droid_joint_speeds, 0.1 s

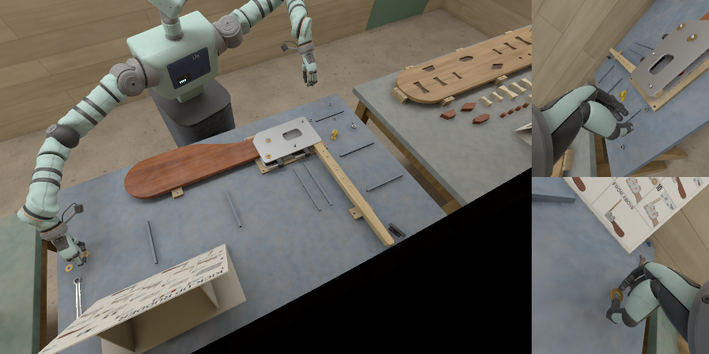R joints 21 81 -2 59 101 -64 7, 491 -686 21, 0 -1 -100, 96 -26 0, 9, tips 15 23 91, 15 54 91, 5 37 55. L joints 83 110 -68 124 105 -59 45, 466 352 152, 1 0 -100, -98 20 -1, 12, tips 13 -27 104, 18 -52 105, 3 -51 105. Torso joints 193. Base. Camera 1047 -338 845, -41 31 -85, 64 77 -3

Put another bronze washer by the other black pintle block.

[-0.03, 0.26, 0.11, 0.19, 0.22, -0.23, 0.21, 1.00, 0.000, 0.000, 0.000, -0.003, -0.010, -0.009, 0.000, 0.000, 0.000, 0.00, 0.00, 0.00, 0.00, 0.00, 0.00, 0.00, 0.84, 0.000, 0.000, 0.000, 0.000, 0.000, 0.000, 0.000, 0.000, 0.000, 0.000, 0.000, 0.000, 0.00]
